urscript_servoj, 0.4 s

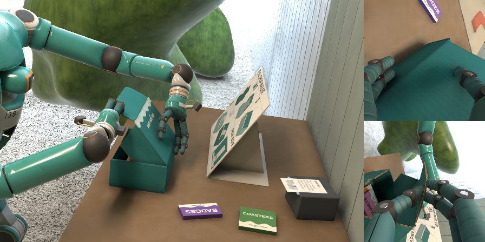R joints 44 47 -13 99 133 -63 -64, 475 -89 225, -2 100 2, 9 -2 100, 0, tips 0 -8 145, 12 9 147, -12 3 145. L joints 82 36 -45 61 -79 72 -86, 621 13 107, 1 -70 -71, -46 -64 62, 94, tips 0 56 145, 12 -55 147, -12 -55 147. Torso joints 439. Base. Camera 752 -1354 728, -7 93 -37, 99 12 10
servoj([0.7606, 0.8162, -0.2261, 1.7272, 2.3283, -1.1012, -1.1135]) # right
rq_move(255) # right
set_thumb([0.000, -0.008, 0.145]) # right
set_index([0.012, 0.009, 0.147]) # right
set_middle([-0.012, 0.003, 0.145]) # right
servoj([1.4383, 0.6284, -0.7831, 1.0644, -1.3800, 1.2526, -1.5045]) # left
rq_move(64) # left
set_thumb([0.000, 0.056, 0.145]) # left
set_index([0.012, -0.055, 0.147]) # left
set_middle([-0.012, -0.055, 0.147]) # left
set_torso([0.439])
set_base([0.000, 0.000, 0.0000])

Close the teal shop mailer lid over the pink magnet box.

servoj([0.6775, 0.6723, -0.1281, 1.6981, 2.1871, -1.2125, -1.7919]) # right
set_thumb([0.000, 0.020, 0.126]) # right
set_index([0.012, -0.020, 0.131]) # right
set_middle([-0.012, -0.016, 0.135]) # right
servoj([1.4369, 0.6287, -0.7876, 1.0738, -1.3877, 1.2502, -1.5189]) # left
set_index([0.012, -0.054, 0.147]) # left
set_middle([-0.012, -0.056, 0.147]) # left
